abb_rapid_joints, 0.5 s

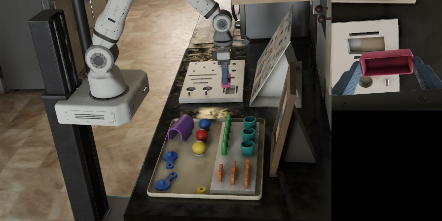R joints -8 24 113 -1 43 1, 530 63 102, 0 -1 -100, 13 -99 1, 79. Torso joints 563. Base. Camera 870 -1665 939, -29 83 -48, 96 27 -11
MoveAbsJ [-7.8,23.7,113.4,-0.5,43.1,0.6], vmax, fine, tool0;
g_MoveTo 78.9;
Set_torso [563.5];
Set_base [0.0,0.0,0.0];

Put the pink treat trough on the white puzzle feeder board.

MoveAbsJ [-12.9,28.0,112.7,0.5,39.6,5.7], vmax, fine, tool0;
g_MoveTo 69.3;
